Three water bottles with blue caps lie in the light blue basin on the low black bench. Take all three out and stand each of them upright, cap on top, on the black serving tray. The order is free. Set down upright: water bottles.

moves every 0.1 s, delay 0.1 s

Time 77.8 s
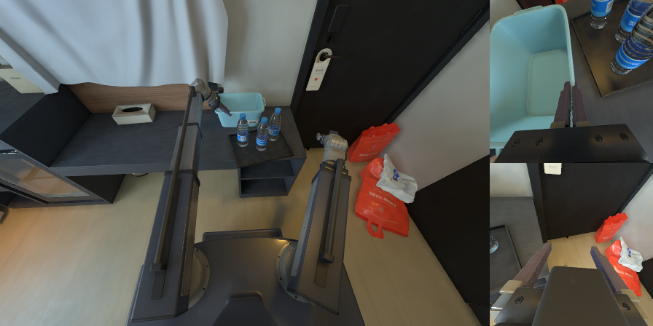C554 R603647399534556576593490465080e571612329 L477662460562578510503510401002e440612428

L500499504
hold
hold
L500499500500500500529
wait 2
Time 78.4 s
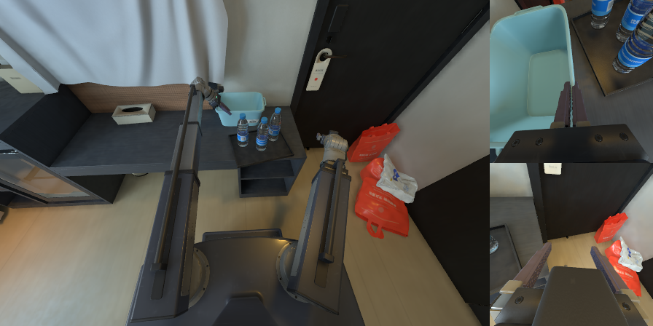C554 R603647399534556576593490465080e571612329 L477661462562578509501510401002e440612432

hold
hold
hold
hold
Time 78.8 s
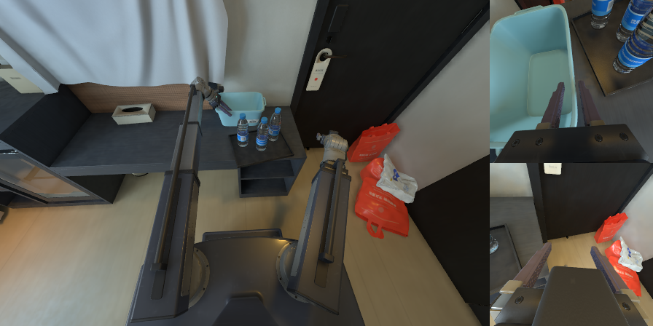C554 R603647399534556576593490465080e571612329 L477662462562578509501510401031e440612432

hold
hold
L499494499500500497500
L498488499500501493500
L496482497499501489500
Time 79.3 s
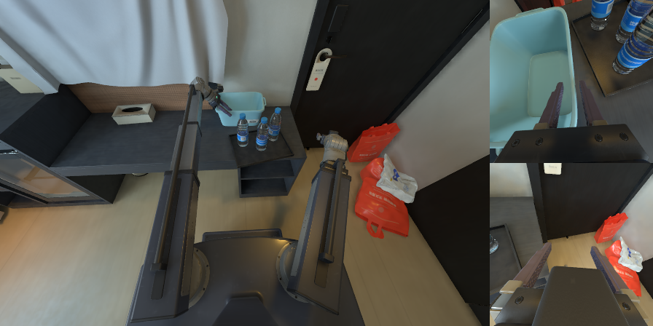C554 R603648399534556576593490465080e571612329 L477660462564576508501510401031e439612432

L495478493499501486500
L489477479498500486500
L485479465498498488500
L485487454497497493500
